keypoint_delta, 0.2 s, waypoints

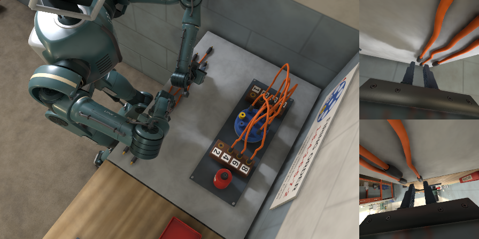R -120 1100 397, -45 58 -68, 84 1 -55, 22. L 122 1099 768, 43 59 68, -84 0 54, 22. Base. Camera 1139, 3 90 42, 100 -3 0

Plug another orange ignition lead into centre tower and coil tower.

R497504493499501501499501501 L504504506499501499499501499 B500500500
